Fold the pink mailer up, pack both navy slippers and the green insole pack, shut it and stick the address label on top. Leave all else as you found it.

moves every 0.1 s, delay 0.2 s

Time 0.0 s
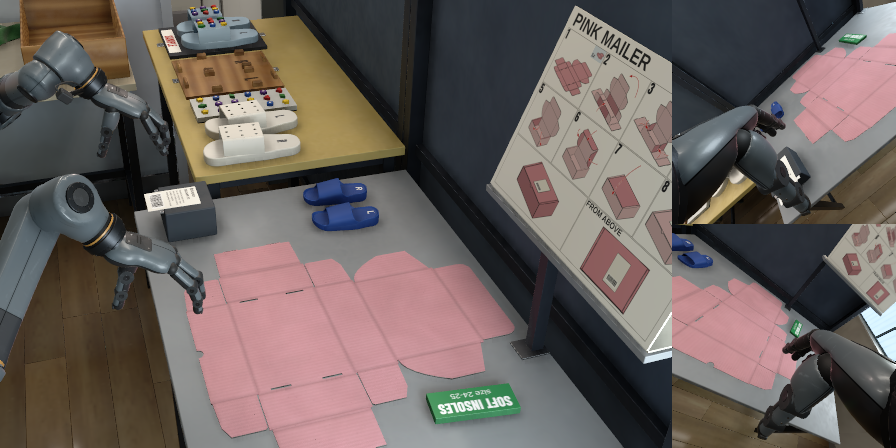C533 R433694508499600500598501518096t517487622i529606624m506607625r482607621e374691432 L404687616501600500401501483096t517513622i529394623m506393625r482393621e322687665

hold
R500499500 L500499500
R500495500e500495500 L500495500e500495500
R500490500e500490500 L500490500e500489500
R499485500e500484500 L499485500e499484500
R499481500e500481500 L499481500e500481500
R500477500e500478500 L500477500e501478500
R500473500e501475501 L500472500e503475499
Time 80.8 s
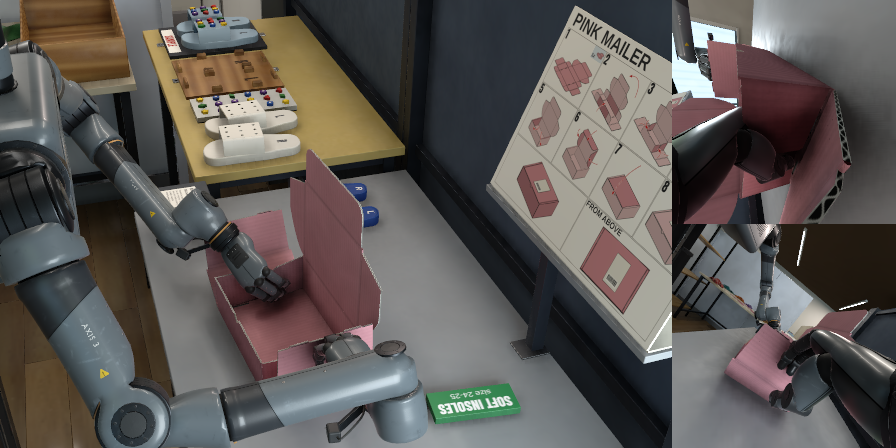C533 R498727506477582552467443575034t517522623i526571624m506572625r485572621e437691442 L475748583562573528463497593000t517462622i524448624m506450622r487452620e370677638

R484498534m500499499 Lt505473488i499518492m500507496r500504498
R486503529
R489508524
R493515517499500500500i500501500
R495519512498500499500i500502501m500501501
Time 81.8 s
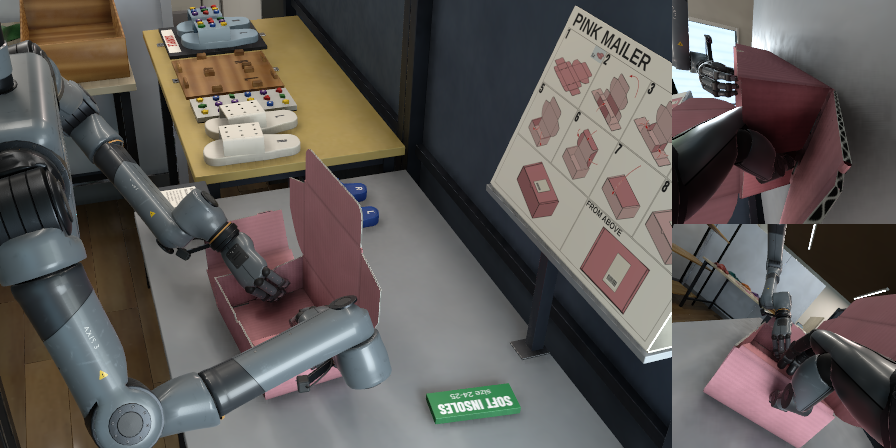C533 R490737526484592536463461584035t517521623i526573625m506573625r485572621e433695447 L475748583562574527463497593000t517463623i524448624m506450622r487453620e370677638

R503518505483500492500m500498500
R502516504484500492500i500498499
R502515504485500492500i500498500
R502512503488500494500
R501508502491501495500
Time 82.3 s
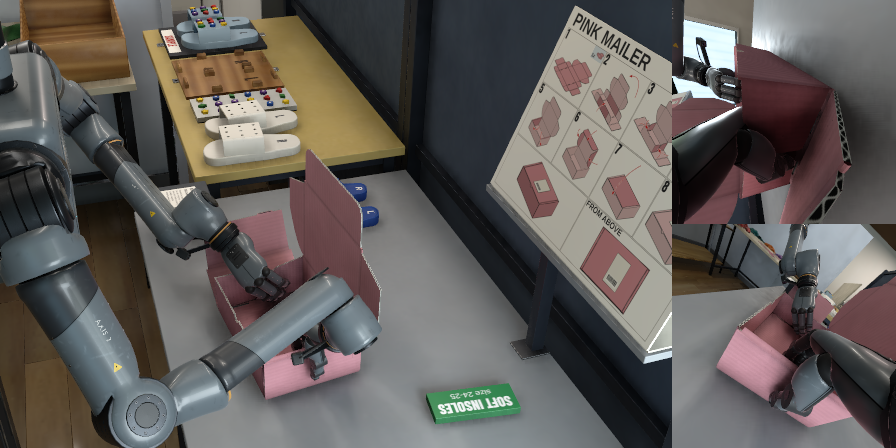C533 R491746527497600506459493591034t517521623i526572624m506572625r485572621e437694448 L475748583562574527463497593000t517463623i524448624m506450622r487453620e370677638

R500504501495501497500
R500502500498500499500
R501501500
hold
Rm500499499
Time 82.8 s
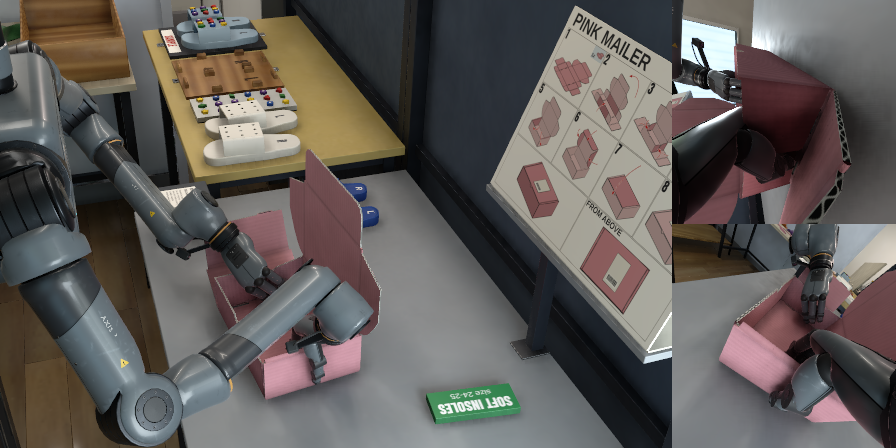C533 R491747527500600500460500592034t517521623i526572624m506572625r485572621e438694449 L475748583562574527463497593000t517463623i524448624m506450622r487453620e370677638

Rt500502500i500501500r500497500
R501501499t500505500m500499500r500495500
R502501497m500500501
R503500496502500501500t500505499i500497500m500498500r500499500
R503499496504500502500t501516496i499490498m500494498r500496499
R502499496505500502500t503527491i499483496m500491497r500495499
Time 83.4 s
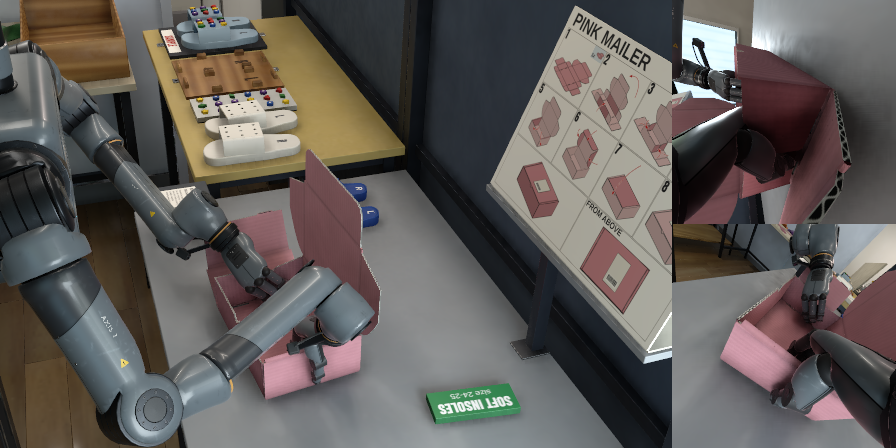C533 R492747526500600501459499591030t517526623i526572624m506572625r485570621e438693448 L475748583562574527463497593000t517463623i524448624m506450622r487453620e370677638

R502499496506500503500t503527490i499484495m500492497r500495499
R501500498506500503500t503524490i499485496m500492498r500496499
R500500501506500503500i499489497m500494499r500497499
R500500502507500503500i499488496m500495499r500497500
R500500501507500503500t503519492i499487495m500494499r500498500
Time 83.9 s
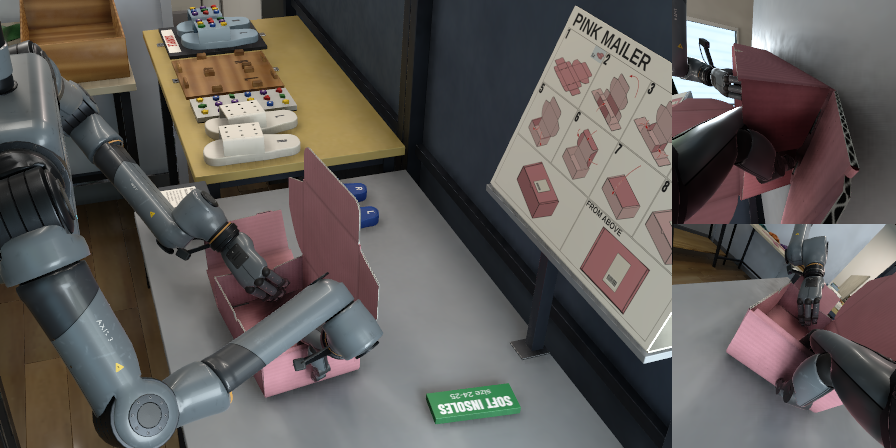C533 R493747524496599511460488591004t517540620i525560623m506561622r486563620e437693447 L475748582562573527463497593000t517463623i524449624m506450622r487453619e370677638

R500500501504500503500t503520492i499486495m500493498r500498500
R500499501500500501500r500497499
R499499503494500497500t503521491i499484495m500492497
R498500504490500495500i499484494m500491497
R499500504492500496500t503522490
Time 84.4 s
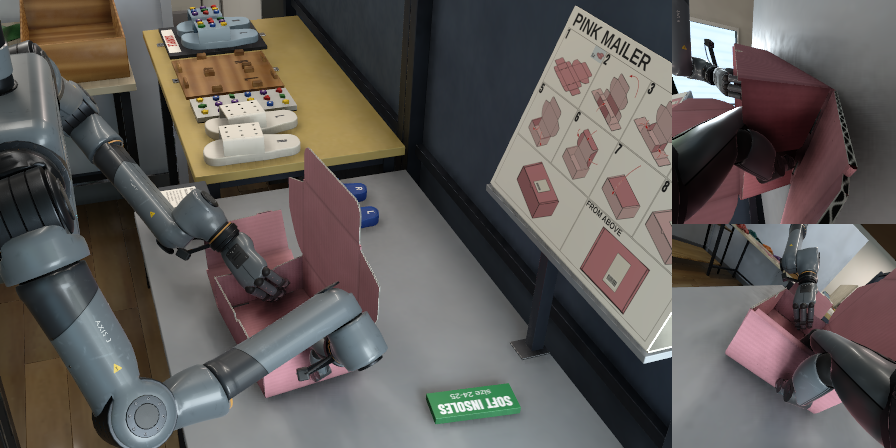C533 R493747524495599511460488591003t517540621i525559624m506560623r486561620e437694447 L475748582562573527463497593000t517463623i524449624m506450622r487453619e370677638

hold
hold
hold
L500503503t502485495i499509496m500503498r500501500
L500499503t500499500i500501500m500501500r500501500
L500497503t500501500i500499500m500499500r500499500
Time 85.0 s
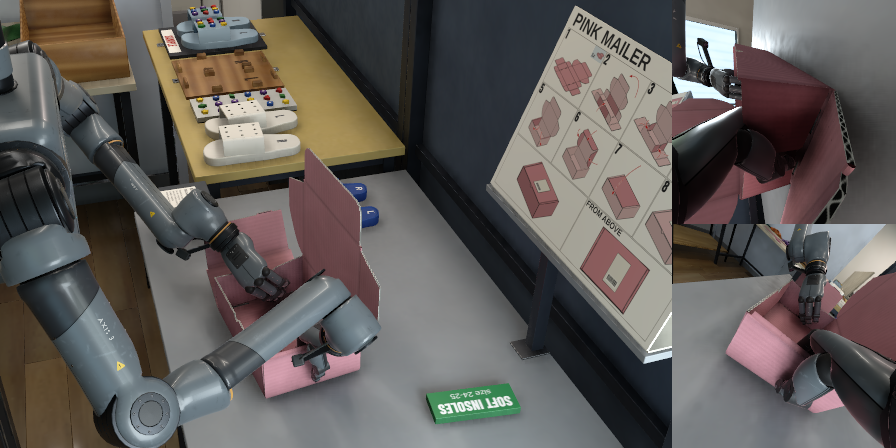C533 R493747524498600506460493591003t517539621i525559623m506559623r486561620e437693447 L475748583562573528463497593000t517463623i524448624m506450622r487453620e370677638

L501494502t500501500i500498500m500498500r500498500
L501485501t500501499i500498499m500497499r500497500
R500500499 L500474500t500502499i500497500m500497500r500497500
L499469500498499503500t500508499i501489500m500489501r499486501
Rt504523490i499486495m500492496r500499500 L496469500495499508500t500514500i501484501m500483502r498482501
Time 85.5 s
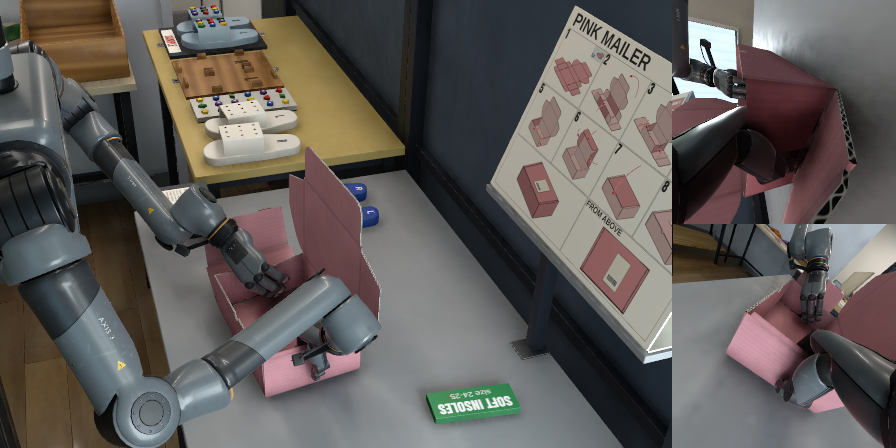C533 R493747524498600507460493591003t517539621i525559623m506560623r486561620e437693447 L475741583563572529462496593004t517467623i524446624m506447622r487450620e370673641

L492471500490500516500t500512501i501486501
L488475499486500522500m500490501r499490500
L488480500485500523500t500501501i500497500r499494500
L489483500486500521500
Rt504522490i499486494m500491495r500498500 L490484500488499519500e526446503
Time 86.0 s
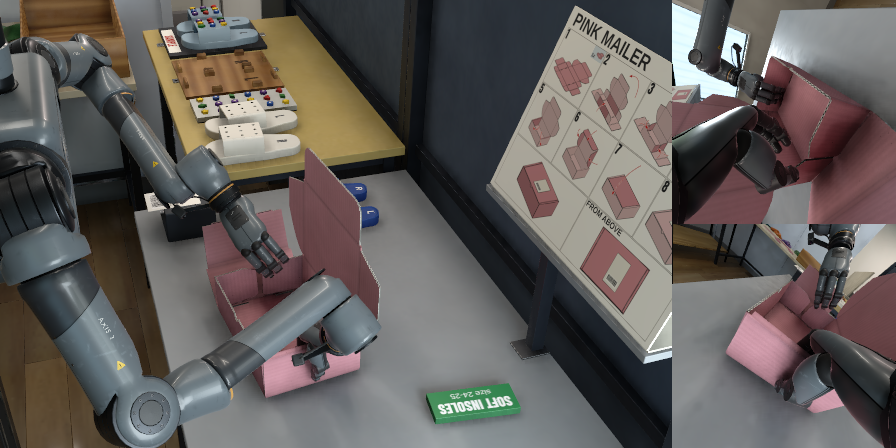C533 R493747524498600506460493591003t517539621i525559624m506560623r486561620e437693447 L470728582543589516463501593034t517480623i526429625m506429624r485431621e381647651

Re500500500 L491486500490499517500e525450499
L493488501491499515500
L493489500492499514500
Rr500497499 L493489499492500513500e503493499
L496493499e500501500
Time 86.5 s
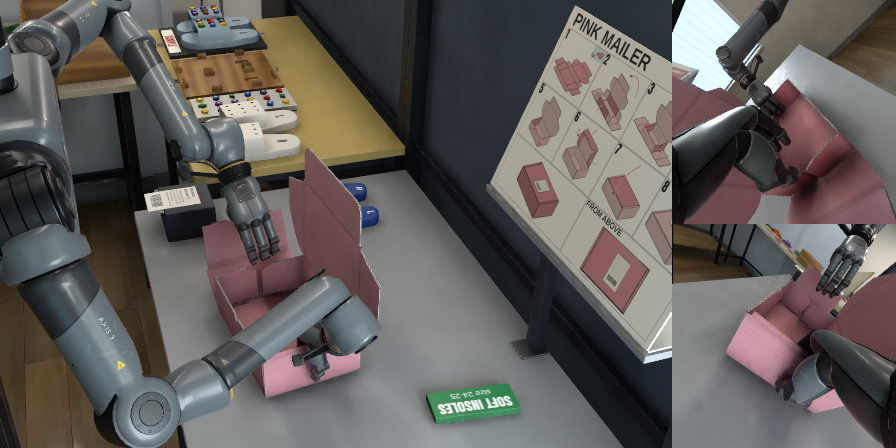C533 R493747524498600506460493591003t517539621i525559624m506560623r486561620e437693447 L464721581513599498460507591034t517479624i526429625m506428624r485428621e392625650

L498498500498500503500
hold
hold
Rm500490494
Le496510501
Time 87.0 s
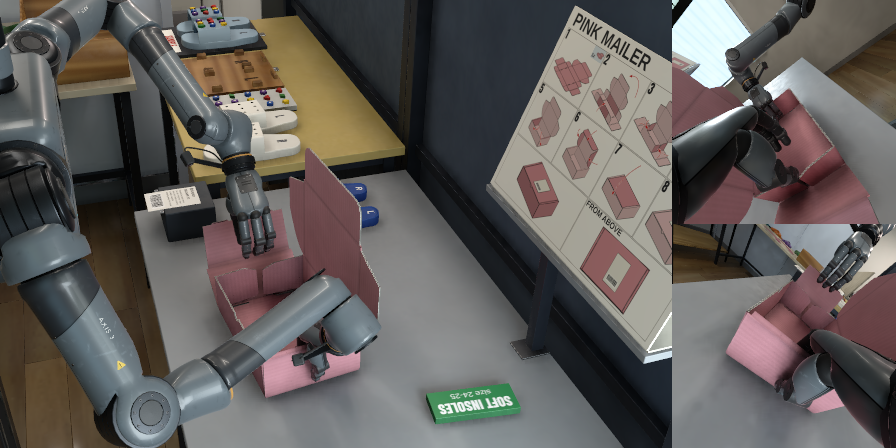C533 R493747524498600506460493591003t517539622i525559624m506560623r486560620e437693447 L462719581504600492459509591034t517479624i526429625m506428624r485428621e391625650

L500500500e490516503
Le489519503
Re500500501 L500500500e490519502
Le489521501
Le491519500
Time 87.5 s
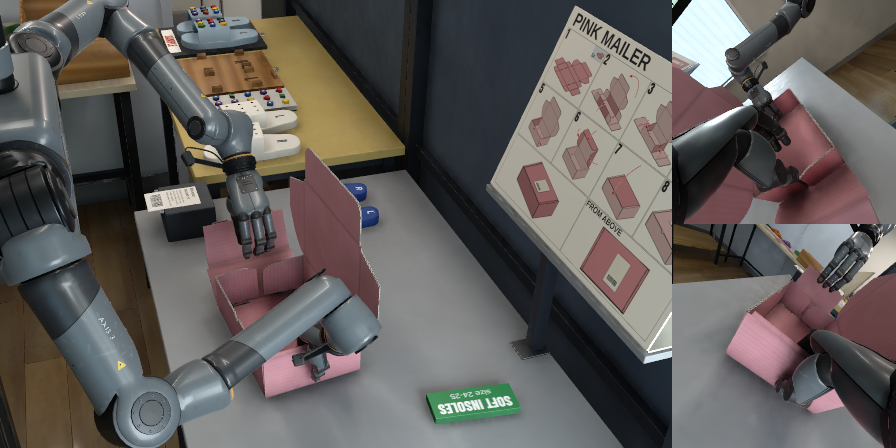C533 R493747524498600506460493591003t517539622i525559624m506559623r486560620e437693447 L462719581504600492459509591034t517479624i526429625m506428624r485428621e387632652

Rt503521491i499487495 Le489520500
Le489521499
Le491520498
hold
hold
